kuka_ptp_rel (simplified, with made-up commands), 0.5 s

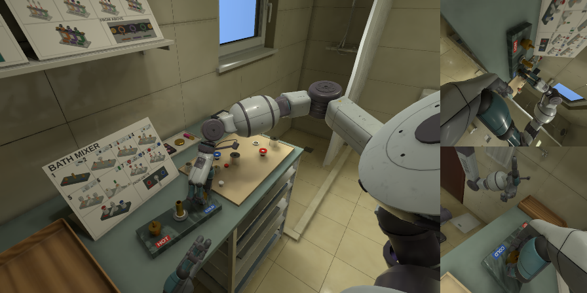R joints 137 38 -105 100 127 -56 -53, 693 -15 872, -1 -1 -100, -20 98 -1, 28, tips 23 35 153, 34 80 155, 9 87 155. L joints 26 27 21 137 108 -71 114, 502 178 973, 7 -85 52, -45 44 78, 119, tips 21 14 152, 30 -130 154, 6 -130 154. Torso joints 289. Base. Camera 237 388 1504, 56 -61 -56, -75 -67 -1

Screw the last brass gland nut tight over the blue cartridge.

R: PTP_REL {A1 13.47, A2 -0.22, A3 -16.14, A4 10.70, A5 -20.64, A6 20.47, A7 47.80}
R: GRIP(13.5)
R: SET_thumb({thumb_x -1.0, thumb_y 0.5, thumb_z -0.4})
R: SET_middle({middle_x 0.3, middle_y 1.0, middle_z -0.8})
L: PTP_REL {A1 -0.02, A2 0.00, A3 0.00, A4 0.11, A5 -0.05, A6 0.03, A7 0.06}
